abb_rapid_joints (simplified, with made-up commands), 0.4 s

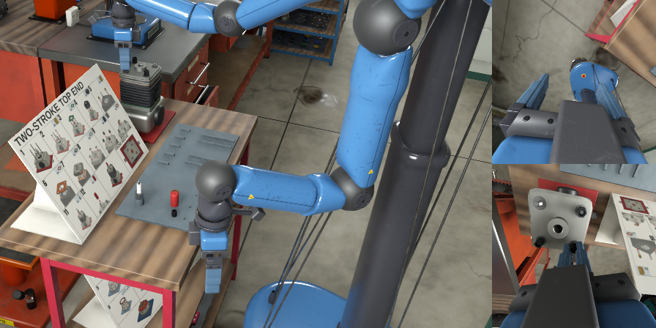R joints 14 48 52 0 -100 157, 674 -368 1019, 0 0 -100, -15 99 0, 12. L joints 26 -7 120 0 -113 -16, 347 347 940, 0 0 -100, 17 -99 0, 94. Torso joints 775. Base. Camera 309 1145 1775, -1 -81 -58, -100 -4 8
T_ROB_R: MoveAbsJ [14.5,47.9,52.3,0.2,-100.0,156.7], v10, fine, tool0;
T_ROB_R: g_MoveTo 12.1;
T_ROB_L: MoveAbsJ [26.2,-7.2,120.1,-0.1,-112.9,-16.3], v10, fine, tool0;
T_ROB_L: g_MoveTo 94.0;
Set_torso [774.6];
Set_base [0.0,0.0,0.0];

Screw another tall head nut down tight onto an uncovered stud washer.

T_ROB_R: MoveAbsJ [14.5,47.7,52.6,0.2,-100.1,166.9], v10, fine, tool0;
T_ROB_R: g_MoveTo 27.1;
Set_base [0.0,0.1,0.0];
